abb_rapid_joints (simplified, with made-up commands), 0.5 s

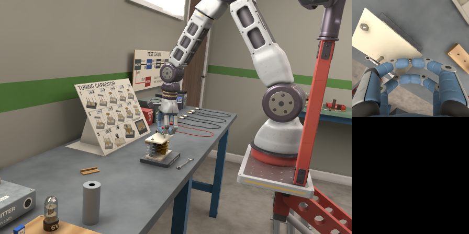R joints 10 27 126 0 26 40, 677 -72 92, 1 0 -100, 65 -76 1, 4, tips 19 -10 131, 18 10 132, -18 4 129, -18 -6 129. Torso joints 482. Base. Camera 282 1070 442, 29 -93 -22, -94 -32 9
MoveAbsJ [9.6,27.2,125.8,0.3,26.4,39.7], v10, fine, tool0;
g_MoveTo 4.0;
Set_thumb [18.8,-9.7,131.2];
Set_index [18.4,10.3,131.7];
Set_middle [-18.4,4.5,129.1];
Set_ring [-18.4,-5.6,129.4];
Set_torso [481.6];
Set_base [0.0,0.0,0.0];

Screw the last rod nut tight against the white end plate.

MoveAbsJ [9.0,27.0,126.4,0.1,25.9,57.8], v20, fine, tool0;
g_MoveTo 0.0;
Set_thumb [18.5,11.3,114.1];
Set_index [20.4,-21.7,103.7];
Set_middle [-18.4,-22.4,106.0];
Set_ring [-18.4,21.5,106.3];
Set_base [0.0,-0.1,0.0];
